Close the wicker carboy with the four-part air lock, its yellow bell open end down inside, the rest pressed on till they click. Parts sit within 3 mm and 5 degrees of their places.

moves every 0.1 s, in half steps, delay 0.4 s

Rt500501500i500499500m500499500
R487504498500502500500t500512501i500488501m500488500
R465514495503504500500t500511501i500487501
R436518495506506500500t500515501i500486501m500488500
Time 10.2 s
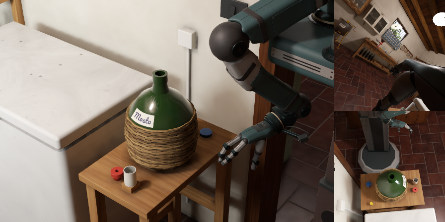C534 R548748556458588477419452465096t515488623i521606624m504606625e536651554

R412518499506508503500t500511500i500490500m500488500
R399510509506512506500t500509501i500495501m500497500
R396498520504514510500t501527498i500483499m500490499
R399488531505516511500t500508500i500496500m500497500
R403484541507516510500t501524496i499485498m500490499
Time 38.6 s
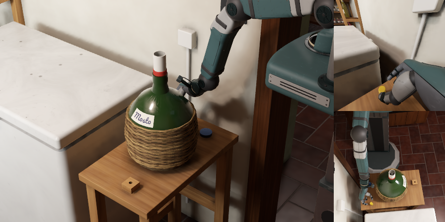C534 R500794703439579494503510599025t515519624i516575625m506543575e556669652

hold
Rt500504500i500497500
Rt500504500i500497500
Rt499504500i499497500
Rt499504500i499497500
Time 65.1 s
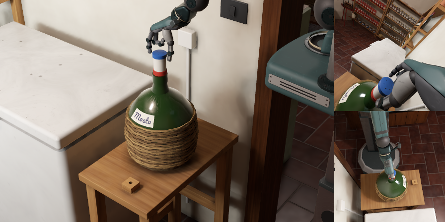C534 R491709650489599487426500567046t515505625i515588626m507543574e561582618

R508504503487526518500
R508504503487526521500
R510504502488524522500
R508504500488524522500
R507506502488522525500
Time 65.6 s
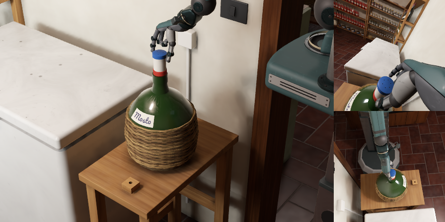C534 R492709650472594480443500582046t515505625i515588626m507543574e561582619

R508508503490522527500
R508510503490520527500
R508514500491518528500
R507518499493516530500
R504522499493514530500
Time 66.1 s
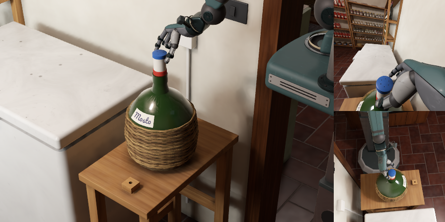C534 R494709651449583479462500593046t515505625i515588626m507543574e559584621

R501530499493512530500
R499540499494510531500
R494542497495508524500t500504500i500496500
R492540497497504514500
R493528498498500507500t501500500i500501500
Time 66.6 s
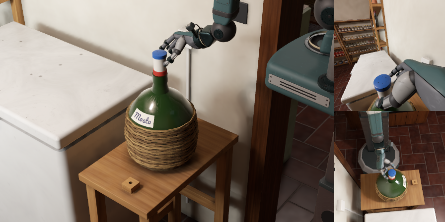C534 R495713651426565483478500597046t515505625i515588626m507543574e552594626

R496512499500500503500t500503500i500497500m500500499
R500502500t500499500i500500499m499500500
Rt500503500i500495500m500500499
Rt500499500i500499500m500500501
Rt500503500i500494500
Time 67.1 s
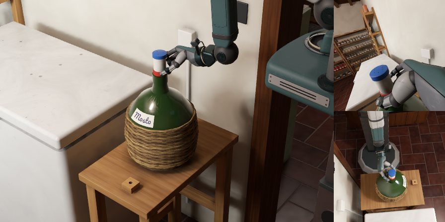C534 R493722650415550485483500599041t515508625i515585626m507543574e544610630

Rt500503500i500495500
Ri500495500
Rt500504500i500495500
Rt500504500i500495500
Ri500495500
Rt500504500i500495500
